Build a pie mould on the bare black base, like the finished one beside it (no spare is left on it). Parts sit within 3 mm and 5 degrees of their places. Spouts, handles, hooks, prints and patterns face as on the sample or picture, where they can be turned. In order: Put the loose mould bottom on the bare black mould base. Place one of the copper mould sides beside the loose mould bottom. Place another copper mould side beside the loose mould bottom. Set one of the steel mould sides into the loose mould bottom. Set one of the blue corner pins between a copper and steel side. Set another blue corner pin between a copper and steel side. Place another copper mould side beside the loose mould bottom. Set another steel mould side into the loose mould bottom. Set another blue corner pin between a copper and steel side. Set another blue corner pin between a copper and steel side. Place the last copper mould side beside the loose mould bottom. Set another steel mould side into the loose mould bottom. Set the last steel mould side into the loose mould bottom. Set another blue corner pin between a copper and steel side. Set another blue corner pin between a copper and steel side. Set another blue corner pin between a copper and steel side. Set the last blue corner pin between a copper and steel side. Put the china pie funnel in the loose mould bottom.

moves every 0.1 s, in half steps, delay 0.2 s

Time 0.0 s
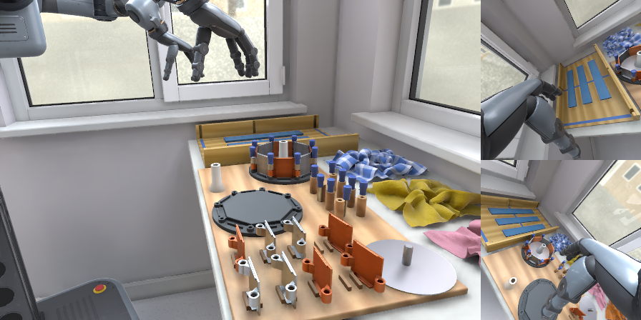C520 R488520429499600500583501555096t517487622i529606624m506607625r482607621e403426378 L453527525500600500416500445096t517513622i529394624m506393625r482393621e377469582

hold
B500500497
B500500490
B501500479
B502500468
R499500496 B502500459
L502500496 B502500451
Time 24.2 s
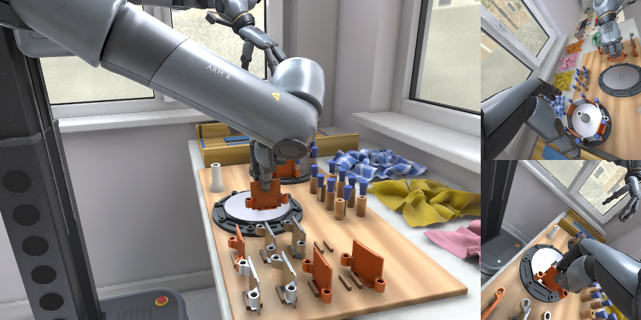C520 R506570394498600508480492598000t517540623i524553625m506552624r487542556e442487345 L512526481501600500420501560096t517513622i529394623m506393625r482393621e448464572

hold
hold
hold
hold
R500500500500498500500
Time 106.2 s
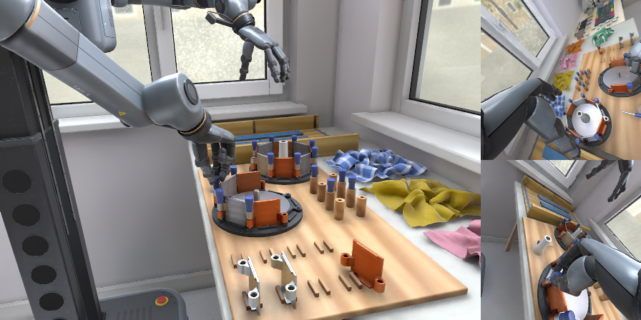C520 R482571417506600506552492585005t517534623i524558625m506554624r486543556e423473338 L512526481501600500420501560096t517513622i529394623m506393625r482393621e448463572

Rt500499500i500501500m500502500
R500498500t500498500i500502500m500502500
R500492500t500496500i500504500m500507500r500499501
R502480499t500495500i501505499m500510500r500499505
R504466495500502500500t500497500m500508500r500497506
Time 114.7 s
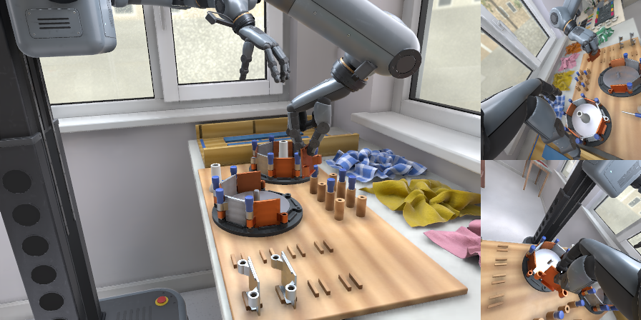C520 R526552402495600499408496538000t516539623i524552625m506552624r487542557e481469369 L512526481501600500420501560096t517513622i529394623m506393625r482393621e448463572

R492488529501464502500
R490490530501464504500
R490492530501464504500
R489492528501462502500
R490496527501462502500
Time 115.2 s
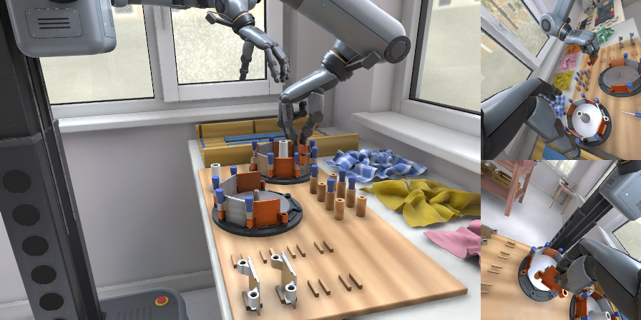C520 R524550409493600498400493507000t516539623i524552625m506552624r487542557e485468375 L512526481501600500420501560096t517513622i529394623m506393625r482393621e448463572

R490504527501466502500
R493526520501478502500
R497550512501488502500
R498578504
R501594502
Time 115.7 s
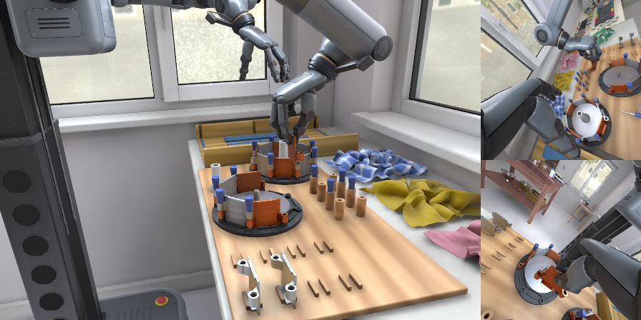C520 R522555415492600498402492481000t516539623i524552625m506552624r487542557e488470381 L512526481501600500420501560096t517513622i529394623m506393625r482393621e448463572

R500586500
R500564500
R497532500499500498500
R497508500
hold
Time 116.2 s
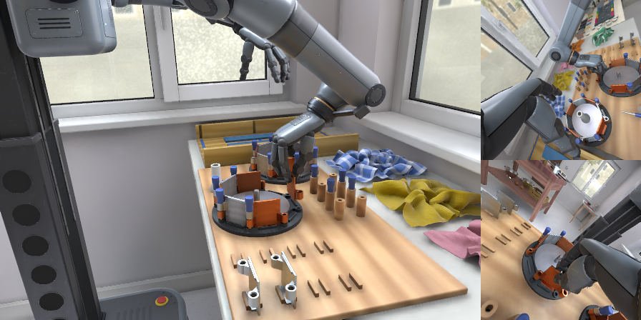C520 R522574415492600497402491481000t516539623i524552625m506552624r487542557e489482388 L512526481501600500420501560096t517513622i529394623m506393625r482393621e448463572

R502498499
hold
hold
R498502501500494503500
R497502500498488504500
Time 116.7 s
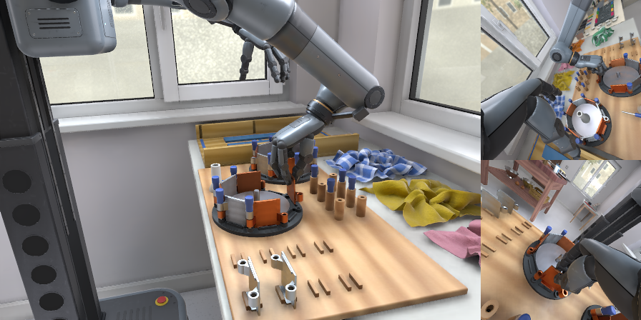C520 R522574415492600497402492481000t516539623i524552625m506552624r487542557e489482388 L512526481501600500420501560096t517513622i529394623m506393625r482393621e448463572

R497506500498492504500
R498510501
R497512500
R499510498t507535481i498478489m500483490r500501499
R500510500
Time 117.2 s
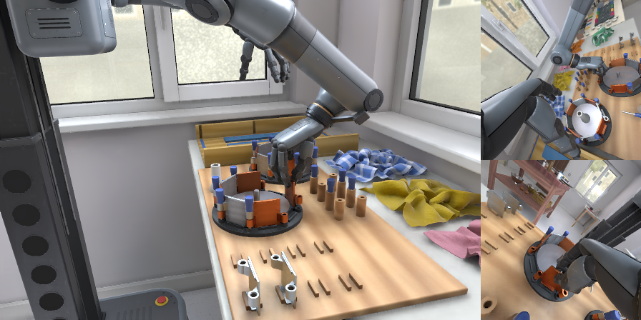C520 R522576415489599496404489476000t516539623i524552625m506552624r487542557e489484391 L512526481501600500420501560096t517513622i529394623m506393625r482393621e448463572

R501510502
hold
hold
hold
Rt504525488i499484492m500488493
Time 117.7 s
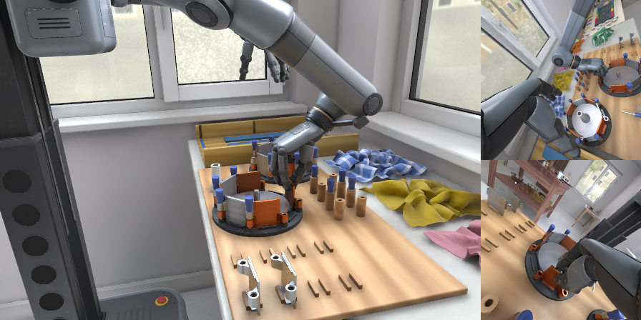C520 R522578415490599496404489476000t517539623i524552625m506552624r486543556e489485392 L511526481501600500420501560096t517513622i529394623m506393625r482393621e448463572

Rt501508497i500495498m500496498
Rt500499500i500501500m500501500
R499500498t500499500i500501500m500501500
R499498498t500499500i500502500m500502500
R500494500t500498500i500502500m500502500
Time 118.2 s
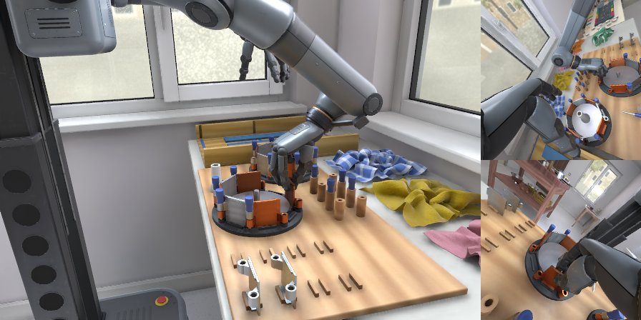C520 R522578415490599496404489476000t517537623i524554625m506553625r486543556e489485392 L512526481501600500420501560096t517513622i529394623m506393625r482393621e448463572

R500476500t500494500i501509500m500508500r500499502
R498458494t500491500i501510500m500510500r500498506
R488450467t500493501i501507500m500508500r500497506
R478456434t500498501r500498507
R473472410502502499500t500501500r500499505e475454426
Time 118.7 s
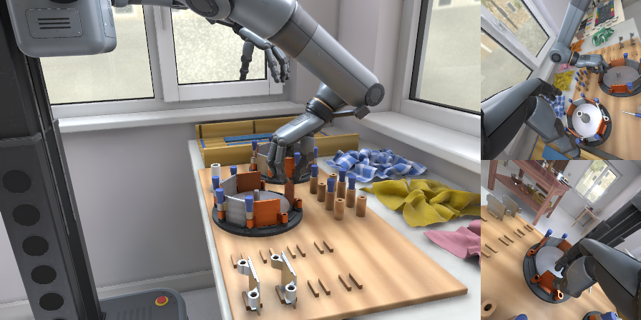C520 R521570412490599496404489476018t517529623i525564625m506563625r487541561e489479386 L512526481501600500420501560096t517513622i529394623m506393625r482393621e448463572

R469488398
R467498395500502500500r500500502
R465502396500502500500
R466500398500502500500
R467500395500502500500
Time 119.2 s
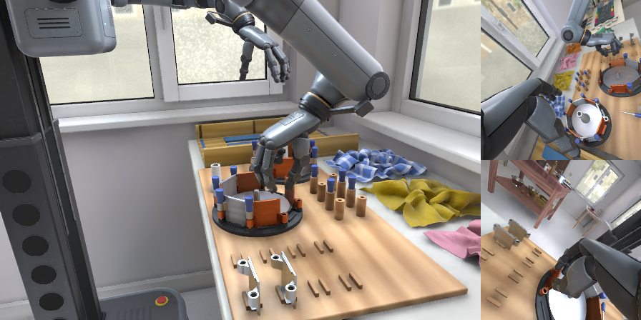C520 R511567383491600497403490477017t517530623i525564625m506564625r487540566e479469367 L512526481501600500420501560096t517513622i529394623m506393625r482393621e448463572

R468500397502504499500
R468500397
R467504400499502498500
R470510407499502498500
R478518427
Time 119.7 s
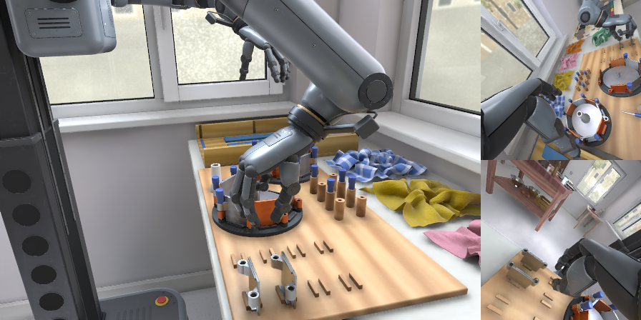C520 R503567357492600498402491480017t517530623i525564625m506564625r487540566e468465355 L512526481501600500420501560096t517513622i529394623m506393625r482393621e448463572

R485522454
R493516478
R498506494
hold
hold
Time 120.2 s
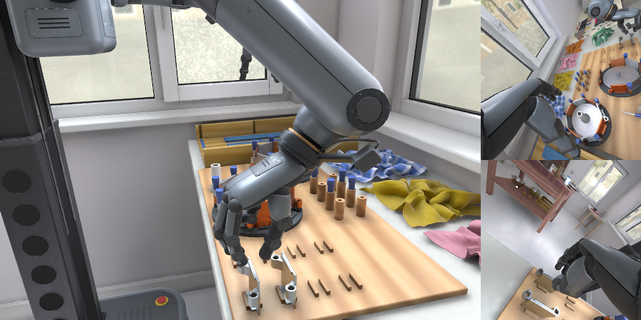C520 R499571346492600498402491480017t517530623i525564625m506564625r487540566e465466353 L512526481501600500420501560096t517513622i529394623m506393625r482393621e448463572

hold
hold
R501500502
hold
R500500503
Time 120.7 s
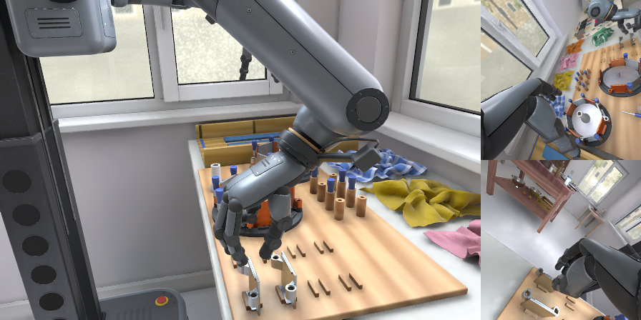C520 R499571346492600498402491480017t517530623i525564625m506564625r487540566e465466353 L512526481501600500420501560096t517513622i529394623m506393625r482393621e448463572

hold
hold
hold
R499518498
R499534498
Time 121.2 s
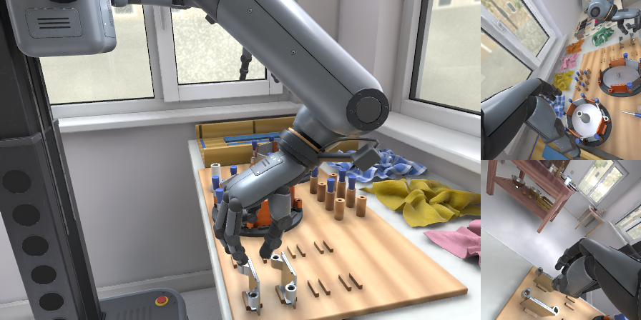C520 R499571346492600498402492480017t517530623i525564625m506564625r487540566e465466353 L512526481501600500420501560096t517513622i529394623m506393625r482393621e448463572

R500540500
R502536499
R500522500
hold
hold
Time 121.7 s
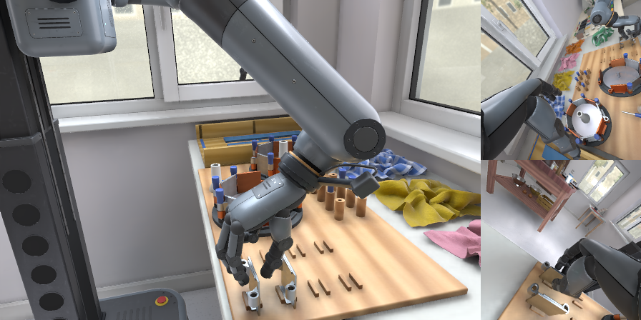C520 R499580346492600498402491480017t517530623i525564625m506564625r487540566e468472356 L512526481501600500420501560096t517513622i529394623m506393625r482393621e448463572

hold
Rt500502501i500496500m500497500
Rt500504501i499493500m500495500
Rt500505500m500495500
Rt500507500i499493500m500495500
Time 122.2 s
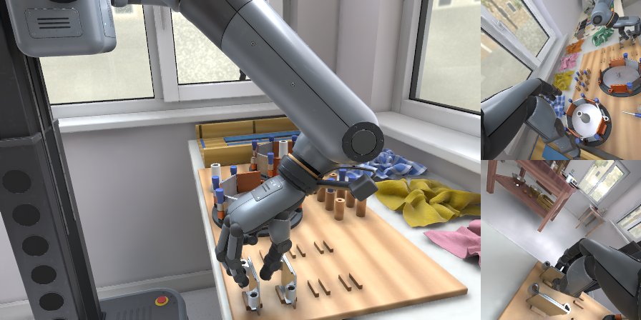C520 R499580346492600498402491480014t517531624i525561625m506562625r487540566e468472356 L512526481501600500420501560096t517513622i529394623m506393625r482393621e448463572

Rt500507500i499493500m500495500
Rm500495500
R500498500t500506500i500496499m500494500
R500486500t501509497i499492497m500497498
R500470500t503524489i499486494m500491494r500501498
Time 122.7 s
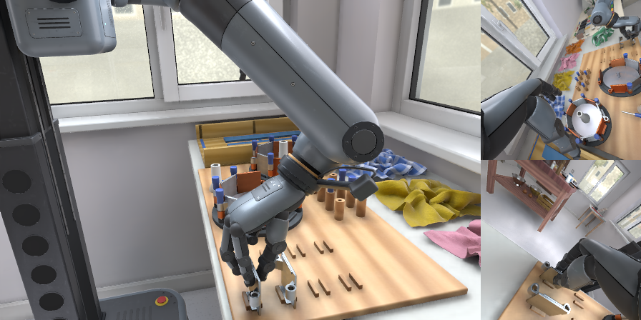C520 R499579346492600498402492480001t516537625i524554626m506555625r487540566e468472356 L512526481501600500420501560096t517513622i529394623m506393625r482393621e448463572

R500446500t506537480i498479491m500485490r500500497
R498426501t506539478i498478490m500483490
R498414501i498477489r500500497
R500416503500502500500r500500497e478446487
R502440516500514500500t508538479e488466494
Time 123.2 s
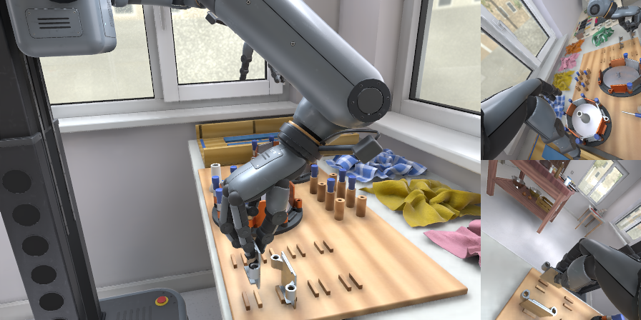C520 R499564346492600498402492480000t515540623i524553625m506554624r487540563e463462351 L512526481501600500420501560096t517513622i529394623m506393625r482393621e448463572

R506464531500526500500r500500497
R507482540500534500500
R508488541499536498500
R507494542499536498500t508538478r500501498
R508496544500536497500
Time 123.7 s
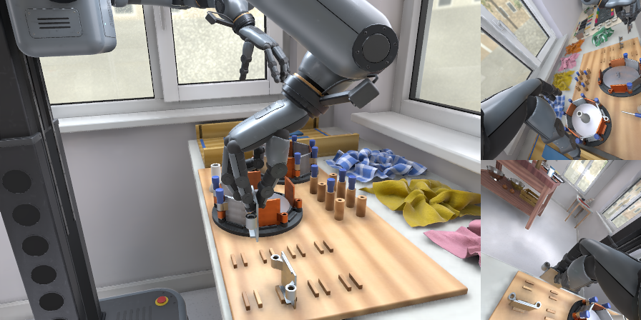C520 R501554355493600499400493507000t516540624i524552625m506554624r487540559e461457351 L512526481501600500420501560096t517513622i529394623m506393625r482393621e448463572

R508498544500536497500
R506498545500536500500r500501498
R506500545502536499500
R508500544500536497500
R507498542500536497500
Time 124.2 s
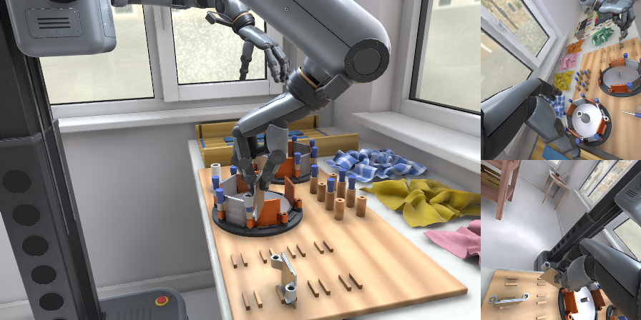C520 R503553366494600500407495537000t516540623i524552625m506554624r487542557e461458350 L512526481501600500420501560096t517513622i529394623m506393625r482393621e448463572

R506498545502536499500
R508498544502536499500
R508498544502536499500
R507500542499536498500
R505500544499536498500
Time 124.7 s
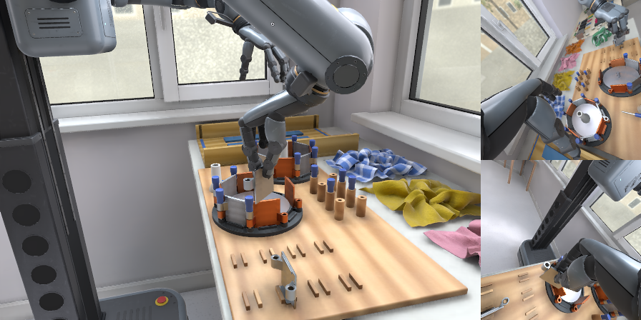C520 R505553379496600502426496567000t516540623i524552625m506554624r486542556e459458349 L512526481501600500420501560096t517513622i529394623m506393625r482393621e448463572

R506498545502536499500
R508498544503536498500
R508498544502536499500
R507498542502536499500
R508500544502536499500
